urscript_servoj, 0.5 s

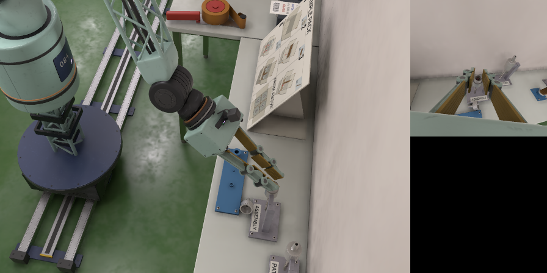R joints 33 43 109 149 27 17, 914 -469 202, 77 -21 -60, -26 -97 1, 25. Torso joints 174. Camera 850 -1036 1172, -10 56 -82, 98 18 0
servoj([0.5677, 0.7482, 1.8956, 2.5926, 0.4661, 0.2998])
rq_move(218)
set_torso([0.174])

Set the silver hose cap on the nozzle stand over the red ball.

servoj([0.6443, 0.7296, 1.8971, 2.0271, 0.5204, 0.3840])
rq_move(186)
